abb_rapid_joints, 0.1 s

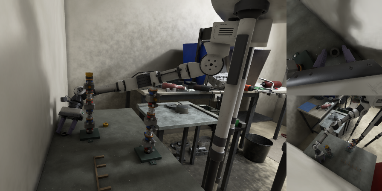R joints -13 68 -80 37 -65 66 -82, 737 496 779, -33 63 -70, 89 46 0, 50. Torso joints 669. Base. Camera 34 835 1167, 57 -78 -25, -79 -60 8
MoveAbsJ [-12.8,68.2,-80.3,37.0,-64.8,65.9,-82.3], vmax, fine, tool0;
g_MoveTo 49.6;
Set_torso [668.8];
Set_base [0.0,0.0,0.0];

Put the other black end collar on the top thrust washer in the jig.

MoveAbsJ [-12.7,68.2,-80.5,37.3,-65.1,65.6,-82.1], vmax, fine, tool0;
g_MoveTo 9.6;
Set_base [0.0,0.1,0.0];
